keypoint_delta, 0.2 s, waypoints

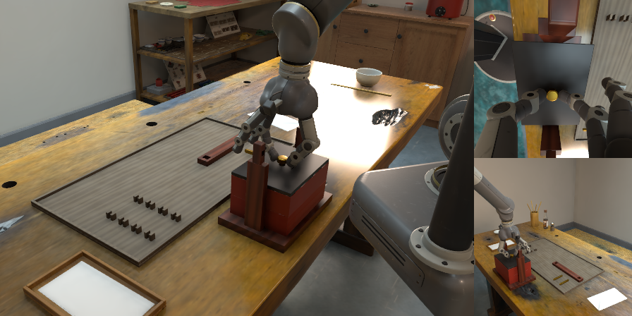R 113 419 812, -3 100 2, -82 -4 57, 21, tips 0 -24 175, 30 96 176, 0 20 178, -30 94 176. Base. Camera 567, 2 47 88, 100 -4 0

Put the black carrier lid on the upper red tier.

R500500500509501494491500507t500493500i500514492m500508500r500514493 B500500500
